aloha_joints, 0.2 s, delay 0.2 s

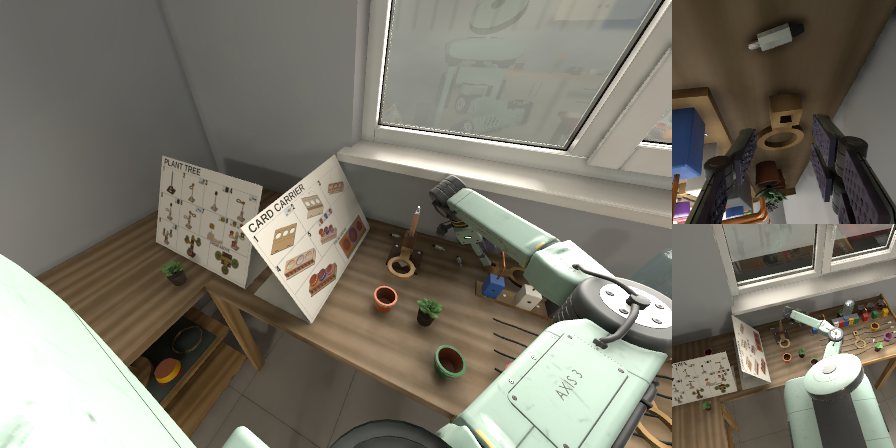R joints 35 96 -95 84 -120 103 -49, 865 -76 74, 25 -60 -76, 97 16 19, 47. Torso joints 593. Base. Camera 228 45 573, 66 41 -64, 53 -85 0
[0.610, 1.676, -1.663, 1.470, -2.097, 1.793, -0.862, 0.39, 0.593, 0.000, 0.000, 0.000]

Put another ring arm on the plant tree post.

[0.580, 1.681, -1.704, 1.408, -2.087, 1.786, -0.823, 0.39, 0.594, 0.000, 0.000, 0.000]
